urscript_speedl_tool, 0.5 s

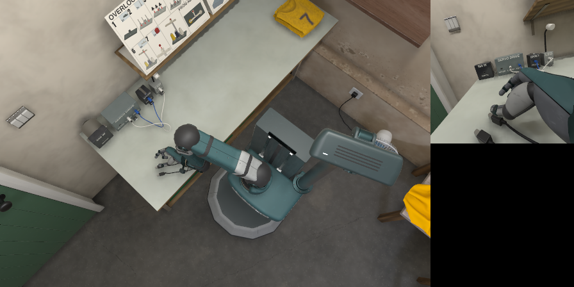R -310 1535 406, -81 52 -27, -42 -19 89, 16, tips 16 25 124, 15 68 125, 7 43 74. Base. Camera 1583, -2 95 31, 100 2 0

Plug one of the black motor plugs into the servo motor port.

speedl(in_tool([-0.043, -0.040, 0.026, 0.04, 0.01, -0.03]), a=5)
rq_move(212)
set_thumb([0.000, 0.000, 0.000])
set_index([0.000, 0.000, 0.000])
set_middle([0.000, 0.000, 0.000])
set_base([0.000, 0.000, 0.000])
